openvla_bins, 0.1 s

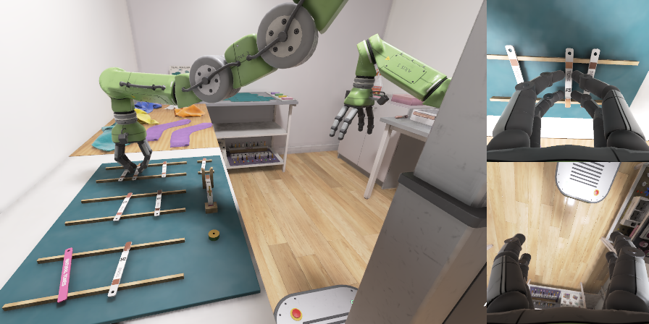R 380 -106 769, -2 90 44, -89 18 -42, 126, tips 18 -74 147, 18 74 147, -18 74 147, -18 -74 147. L -348 15 714, -1 90 43, -97 9 -22, 9, tips 18 12 147, 18 -13 146, -18 -13 147, -18 13 147. Base. Camera 370, 2 -90 -44

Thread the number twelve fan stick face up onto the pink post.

128 128 128 128 128 128 255 128 128 128 128 128 128 128 128 128 128 128 128 128 129 128 128 128 128 20 128 128 128 128 128 128 128 128 128 128 128 128 128 128 128
